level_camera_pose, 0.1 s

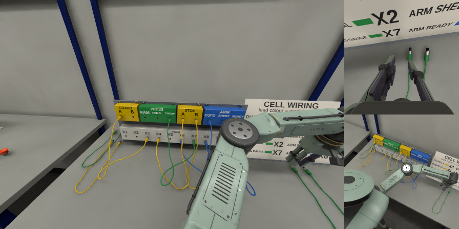R 542 412 346, -1 98 20, 97 5 -23, 30. Base. Camera 481, 0 46 89, 100 0 0
R635603336499598520597505477030 B500500500

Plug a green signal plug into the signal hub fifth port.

R640605335505598519597500475030
